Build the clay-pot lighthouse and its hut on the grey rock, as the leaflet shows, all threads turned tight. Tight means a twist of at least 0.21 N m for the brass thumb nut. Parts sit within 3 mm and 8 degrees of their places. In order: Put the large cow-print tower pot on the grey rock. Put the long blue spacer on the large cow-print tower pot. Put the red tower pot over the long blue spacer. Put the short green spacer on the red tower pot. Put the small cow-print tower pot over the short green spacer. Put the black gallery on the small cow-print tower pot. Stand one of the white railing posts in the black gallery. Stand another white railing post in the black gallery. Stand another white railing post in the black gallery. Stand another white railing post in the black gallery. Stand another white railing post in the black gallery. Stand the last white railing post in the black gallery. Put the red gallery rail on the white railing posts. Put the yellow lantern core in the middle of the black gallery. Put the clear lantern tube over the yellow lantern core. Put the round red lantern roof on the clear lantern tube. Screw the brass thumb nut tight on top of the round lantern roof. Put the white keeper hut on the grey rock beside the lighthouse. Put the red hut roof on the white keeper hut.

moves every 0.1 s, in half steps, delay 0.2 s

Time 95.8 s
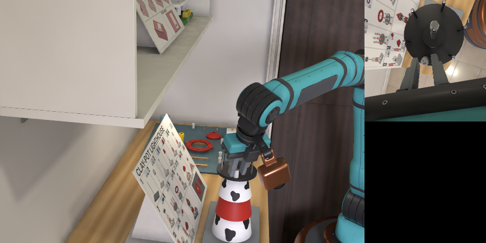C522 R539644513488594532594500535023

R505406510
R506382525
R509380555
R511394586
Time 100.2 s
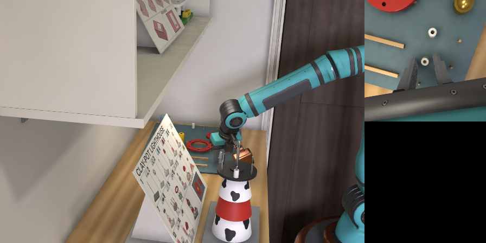C522 R542697638489594532594500534030

hold
R502498501
R502494501
R502478501
R502460497
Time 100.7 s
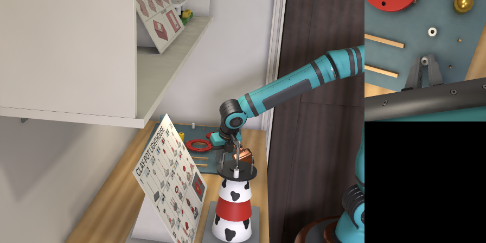C522 R542697638489594532594500534012

R505446480
R510438457
R512428426
R515422402
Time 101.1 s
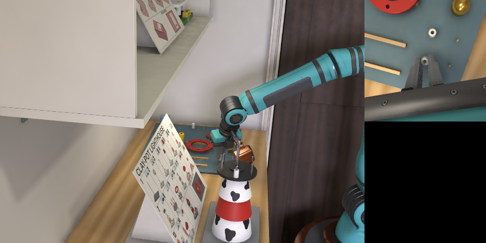C522 R542692637489594532594500534012

R518418385
R519416379
R521416375
R521416372
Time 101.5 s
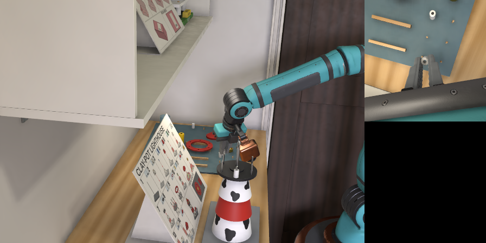C522 R544681624489594533594500534012

R521416372
R521414372
R521414375
R521414375
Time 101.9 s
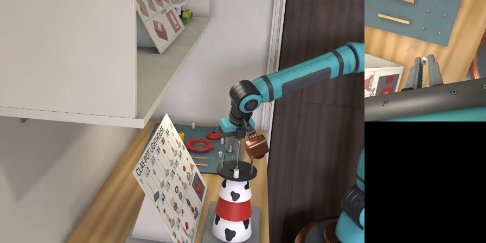C522 R547668604489594533594500534012

R520414374
R519414371
R517418370
R517420370
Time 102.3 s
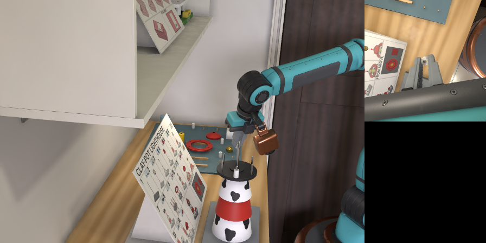C522 R549654584489594533594500534012

R514424368
R513428366
R507436360
R504444358
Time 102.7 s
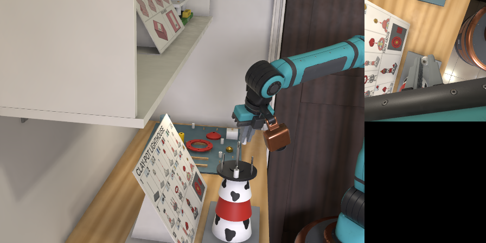C522 R552642563488594533594500534012

R499456355
R494466354
R490482361
R489498374
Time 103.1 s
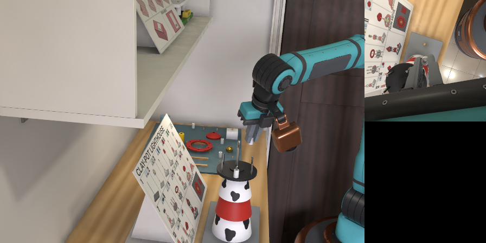C522 R552632541489594533594500534012

R490512408
R496522441
R499518471
hold
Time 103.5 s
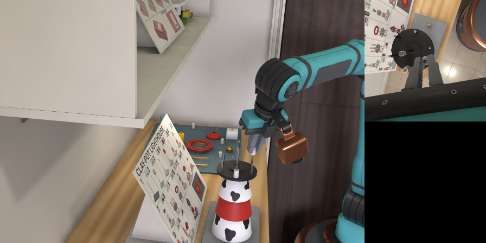C522 R550631520489594533594499534012

hold
hold
hold
hold
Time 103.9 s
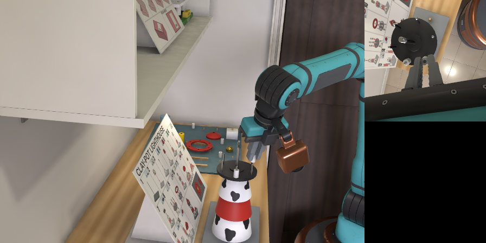C522 R550634516489594532594500534012

R503500499
R504502500
R504506500
R504508500
R503510499
R503512499
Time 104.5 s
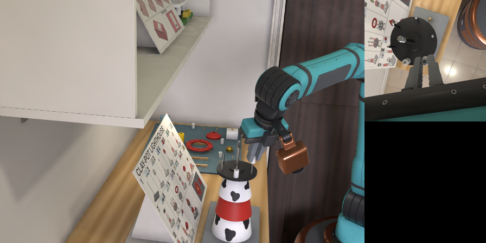C522 R550635516489594532594500534012

R502512501
R502512501
R503512502
R503512502
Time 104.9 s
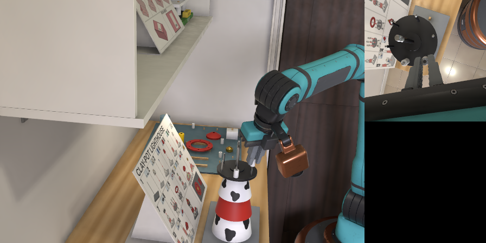C522 R550637516489594532594500534012

R503512502
R502512501
R502512501
R502512501
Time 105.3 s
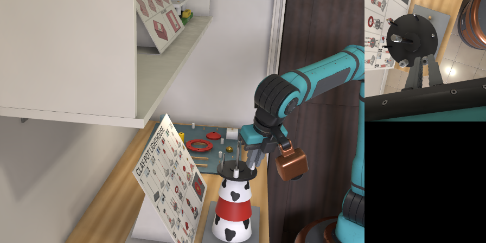C522 R550639516489594532594500534012

R502512501
R502512501
R503512502
R503510502
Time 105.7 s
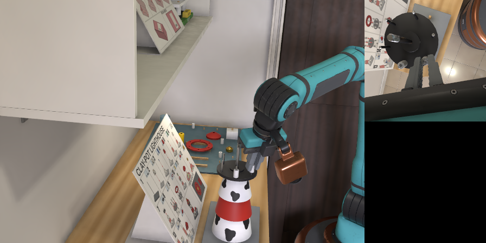C522 R550642516489594532594500534012

hold
hold
hold
hold
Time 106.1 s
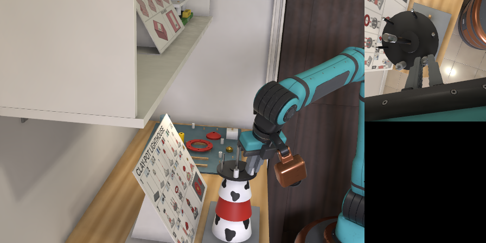C522 R550644517489594532594500534012

R503498499499500502511
hold
hold
hold
R502484501
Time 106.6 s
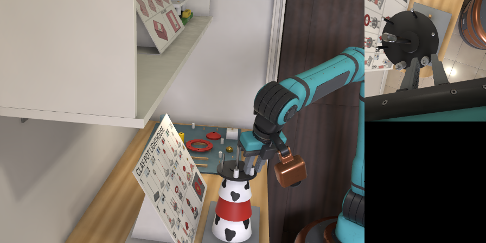C522 R550644516488594532594500534023

R502460501
R504444505
R508440514
R517448538
R528458570
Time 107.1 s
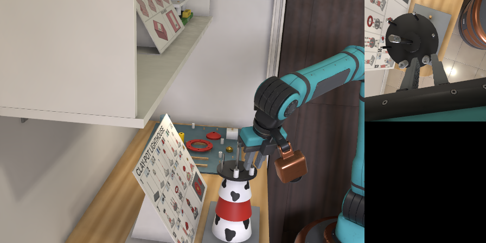C522 R550639517488594532594500534023

R536472603
R538486628
R532502641
R525518645
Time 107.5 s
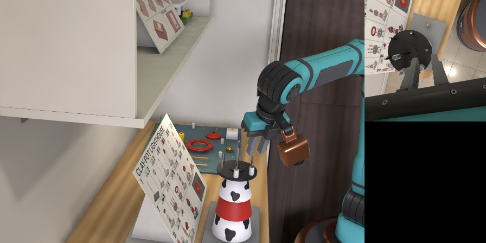C522 R553633525488594532594500534023

R515530646
R506542646
R498550643500500500521
R492558642
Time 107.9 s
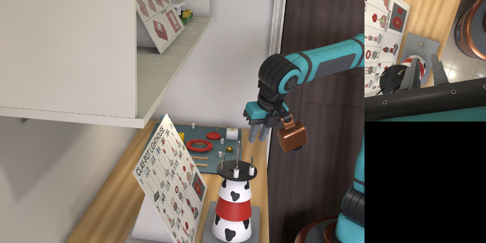C522 R557635548488594532594500534023

R487562639
R483564637
R481566636
R481568636502500501500
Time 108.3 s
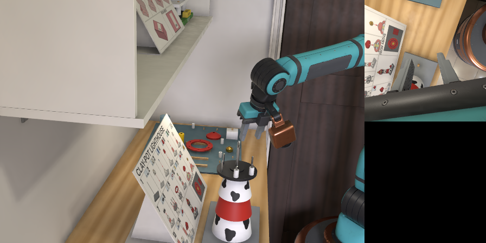C522 R555644571488594531594500534044

R480570635
R480570635
R481568636
R481568636
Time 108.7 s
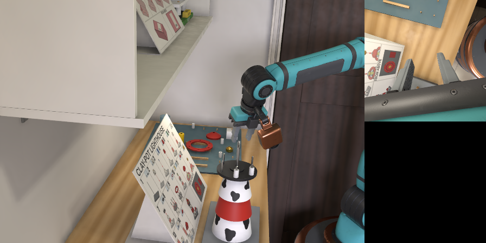C522 R552655592488594532594500534044

R481568636
R481568636
R481568636
R483570637
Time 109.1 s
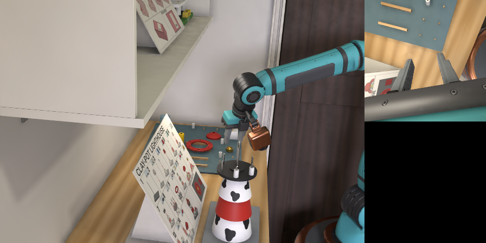C522 R549666614488594532594500534044

R484572632
R484572623
R487566604
R491558574
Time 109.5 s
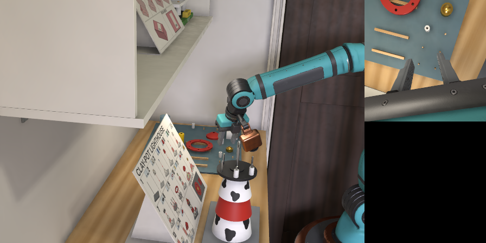C522 R546678635488594531594500534044

R495542544
R498524522
hold
R501502503
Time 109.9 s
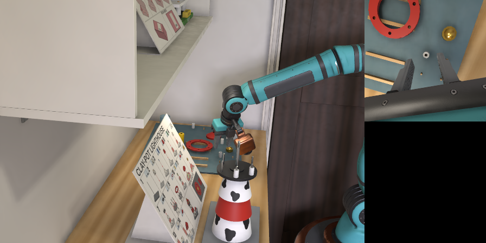C522 R544688649488594532594500534044

hold
hold
hold
hold
R502508501500500500486
